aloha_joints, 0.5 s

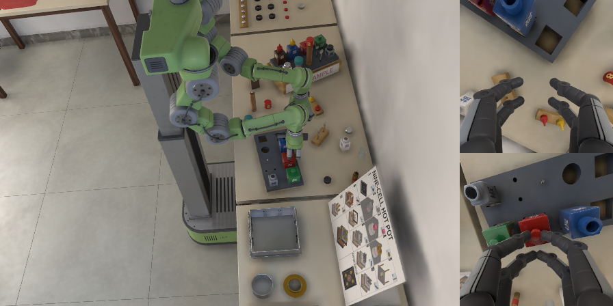R joints -2 -33 58 77 131 131 48, 389 -193 93, -4 -2 -100, 8 100 -2, 12, tips 18 -14 147, 18 14 146, -18 6 144, -18 -6 144. L joints -30 -13 58 57 45 -127 23, 437 -11 109, 0 0 -100, -62 79 0, 42, tips 18 29 147, 18 -29 147, -18 -29 147, -18 29 147. Torso joints 808. Base. Camera 268 -1223 1612, -8 57 -82, 99 -2 -11
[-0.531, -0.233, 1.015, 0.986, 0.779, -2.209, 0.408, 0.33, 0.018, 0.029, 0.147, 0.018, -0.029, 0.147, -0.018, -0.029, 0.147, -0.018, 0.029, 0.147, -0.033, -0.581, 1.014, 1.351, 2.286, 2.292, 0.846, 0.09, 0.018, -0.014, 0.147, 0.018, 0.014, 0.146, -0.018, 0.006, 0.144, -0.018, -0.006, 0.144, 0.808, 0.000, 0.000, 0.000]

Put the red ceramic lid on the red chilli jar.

[-0.531, -0.233, 1.016, 0.986, 0.779, -2.209, 0.409, 0.34, 0.018, 0.029, 0.147, 0.018, -0.030, 0.147, -0.018, -0.028, 0.147, -0.018, 0.028, 0.147, -0.035, -0.567, 0.983, 1.348, 2.306, 2.261, 0.869, 0.00, 0.018, -0.004, 0.143, 0.018, 0.001, 0.141, -0.018, 0.000, 0.142, -0.018, 0.000, 0.141, 0.808, 0.000, 0.000, 0.000]
